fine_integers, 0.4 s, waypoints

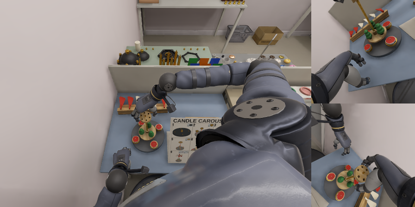R 389 -184 1012, 0 -1 -100, 35 94 -1, 65, tips 14 6 124, 24 87 125, 6 86 125, -10 41 64, -21 39 58. L 308 -12 849, 0 0 -100, -91 42 0, 44, tips 15 -17 125, 24 -76 126, 6 -76 125, -10 -40 66, -22 -39 59. Base. Head -35 55. Camera 109 -42 1575, 46 -33 -82, -58 -81 0
38890,-18409,101214,-5578,-30901,183,6520,1448,635,12408,2381,8671,12513,613,8639,12497,-962,4059,6381,-2124,3921,5775,30785,-1239,84858,16912,-26473,30,4440,1474,-1670,12473,2400,-7599,12559,607,-7623,12535,-954,-4026,6634,-2164,-3880,5948,0,0,0,-6193,9663

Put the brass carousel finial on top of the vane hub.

40256,-18387,105985,-6492,-30726,167,6580,1452,609,12406,2376,8675,12511,614,8628,12500,-964,4037,6555,-2101,3909,5924,30787,-1244,84860,16911,-26473,31,4475,1460,-1679,12473,2397,-7589,12556,610,-7685,12550,-957,-4024,6560,-2148,-3882,5959,-1,-1,-1,-6174,9663
